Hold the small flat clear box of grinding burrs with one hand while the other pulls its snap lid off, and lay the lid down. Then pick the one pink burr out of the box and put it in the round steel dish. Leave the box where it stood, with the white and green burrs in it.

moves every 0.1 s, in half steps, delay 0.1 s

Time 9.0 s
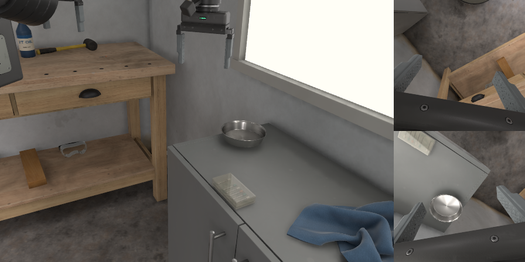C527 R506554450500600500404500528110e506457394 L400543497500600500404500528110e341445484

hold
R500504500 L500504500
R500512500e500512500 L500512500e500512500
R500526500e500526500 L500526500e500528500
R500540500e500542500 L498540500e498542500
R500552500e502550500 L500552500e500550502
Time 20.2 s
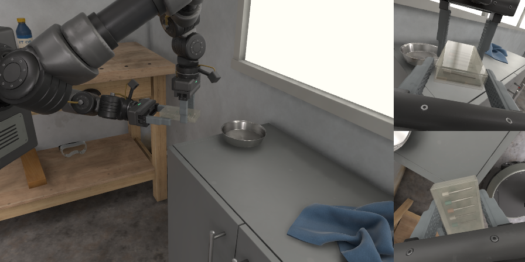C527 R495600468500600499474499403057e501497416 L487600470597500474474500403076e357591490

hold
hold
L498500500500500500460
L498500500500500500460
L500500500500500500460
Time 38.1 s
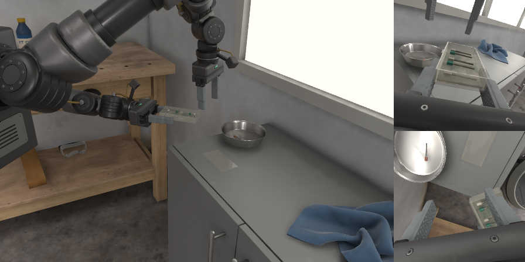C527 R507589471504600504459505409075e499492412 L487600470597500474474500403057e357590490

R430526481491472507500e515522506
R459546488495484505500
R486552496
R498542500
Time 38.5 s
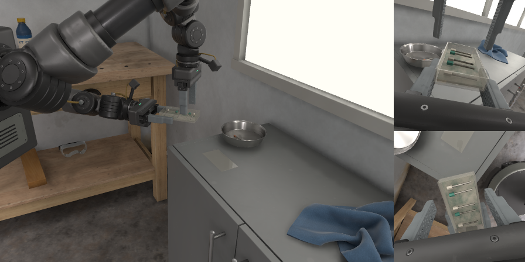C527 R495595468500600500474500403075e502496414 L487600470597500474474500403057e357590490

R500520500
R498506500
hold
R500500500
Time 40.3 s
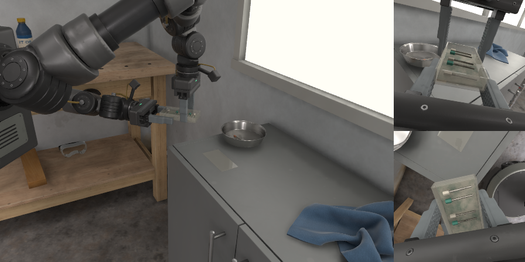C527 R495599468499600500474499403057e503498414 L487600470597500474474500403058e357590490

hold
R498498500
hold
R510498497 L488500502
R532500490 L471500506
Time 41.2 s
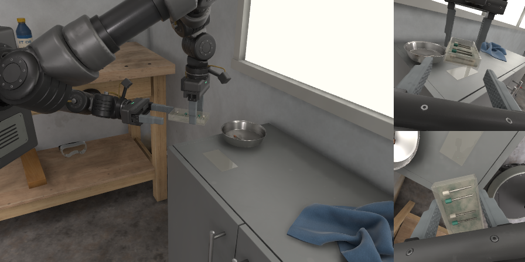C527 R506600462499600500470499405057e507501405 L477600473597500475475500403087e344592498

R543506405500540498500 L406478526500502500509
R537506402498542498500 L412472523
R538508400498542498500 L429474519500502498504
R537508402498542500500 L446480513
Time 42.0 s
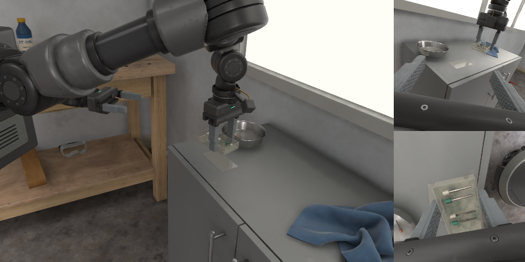C527 R521603426499600500426500433057e511511368 L453594479597500474474500403100e324590508

R537534408500536500500
R532562424498524500500
R523584447498512500500
R516588468
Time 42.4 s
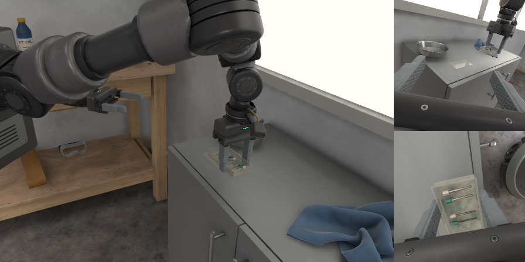C527 R528611410499600500413499450057e510515359 L453594479597500474474500403100e324590508

R510572483500502498500
R503552492
R498530498
R498514500
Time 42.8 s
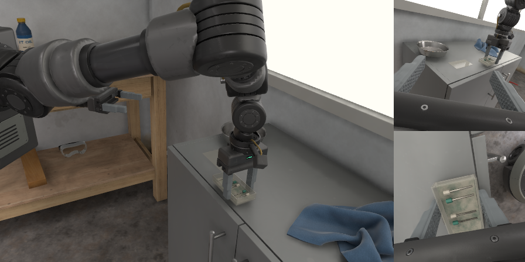C527 R530624407499600500413499451057e512521359 L453594479597500474474500403100e324590508

hold
hold
hold
R500500500500500500519
hold
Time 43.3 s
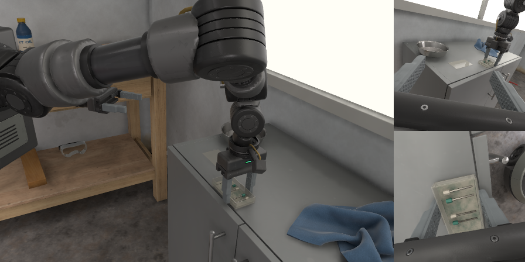C527 R529625407500600500413500451057e512521359 L453594479597500474474500403100e324590508

hold
hold
R500496500
R500476500
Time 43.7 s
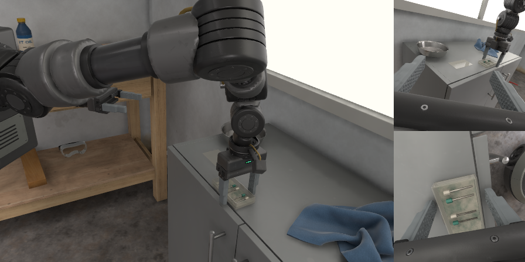C527 R530625407500600500413500451076e512521359 L453594479597500474474500403100e324590508

R498452500500500500511
R490424499
R478408497500500500512
R466404495
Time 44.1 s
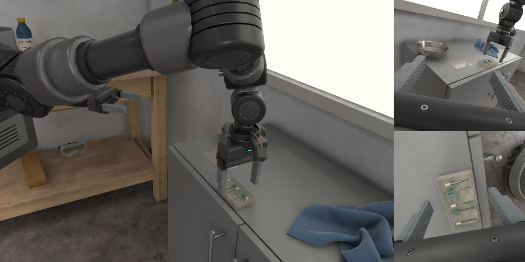C527 R528613407500600500413500451099e508513357 L453594479597500474474500403100e324590508

R461412493500500500506
R465430493
R473450494
R484474498
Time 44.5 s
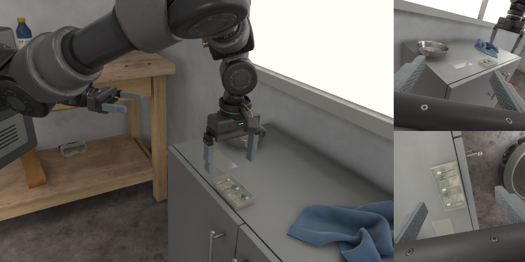C527 R522599405500600500413500451105e501503353 L453594479597500474474500403100e324590508

hold
R500498500
hold
hold
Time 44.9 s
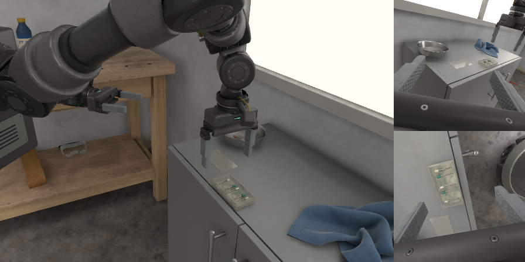C527 R521598405500600500413500451105e501503352 L453594479597500474474500403100e324590508

hold
hold
hold
hold
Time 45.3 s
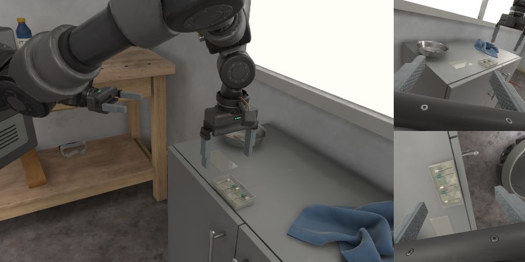C527 R521598405500600500413500451105e501503352 L453594479597500474474500403100e324590508

hold
hold
hold
hold
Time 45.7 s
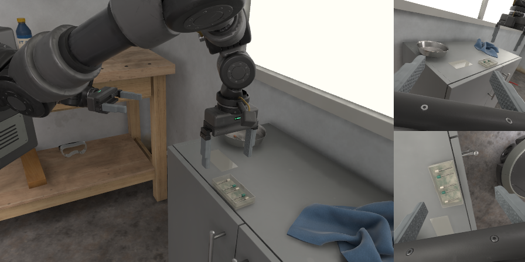C527 R521598405500600500413500451105e501503352 L453594479597500474474500403100e324590508

done
